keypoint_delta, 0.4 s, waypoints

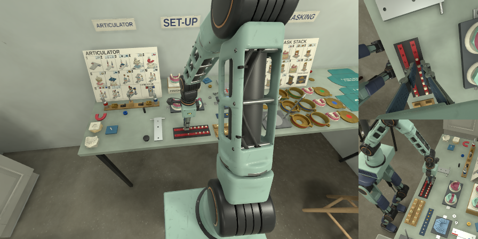R 38 631 453, 0 100 0, -11 0 99, 16. Base. Camera 674, 0 79 61, 100 0 0

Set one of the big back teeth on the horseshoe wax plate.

R500512500500500500500500501 B500500500
